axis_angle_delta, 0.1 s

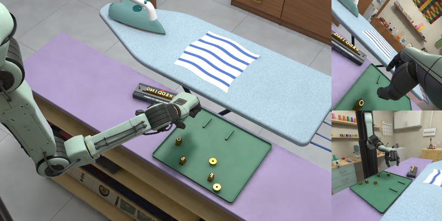R 624 18 118, 31 3 -95, 82 50 28, 36, tips 20 20 149, 20 97 150, 8 53 90, -13 48 80. Camera 43 -875 1408, 31 57 -76, 87 -49 -1

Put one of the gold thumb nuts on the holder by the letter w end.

position: 0.8 -5.2 -0.4; rotation: -0.28 0.65 -0.71 3.5; gripper: 2.4; thumb: 0.0 0.8 0.0; index: 0.0 -1.1 0.0; middle: -0.1 0.0 0.0; ring: 0.0 0.0 0.0
